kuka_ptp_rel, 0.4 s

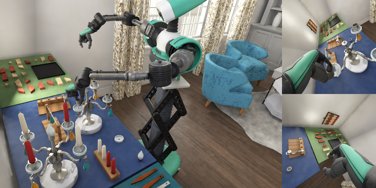R joints 109 67 -98 112 64 -86 80, 499 -302 414, 2 5 -100, 83 -56 -1, 24, tips 15 20 124, 15 74 125, 6 44 74, -10 41 66, -22 40 59. L joints 94 46 -104 76 121 -48 -40, 572 177 286, -1 -3 -100, -53 85 -2, 14, tips 15 -27 124, 16 -65 125, 6 -45 62, -10 -43 56, -22 -42 51. Torso joints 408. Base. Camera 562 1089 891, -29 -80 -52, -95 29 9

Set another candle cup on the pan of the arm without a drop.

R: PTP_REL {A1 0.06, A2 -0.02, A3 0.05, A4 -0.25, A5 0.12, A6 0.03, A7 -0.23}
R: GRIP(23.9)
L: PTP_REL {A1 -0.64, A2 -1.46, A3 0.25, A4 -1.77, A5 -0.32, A6 0.06, A7 0.98}
L: GRIP(0.2)
SET_torso({t1 -1.2})
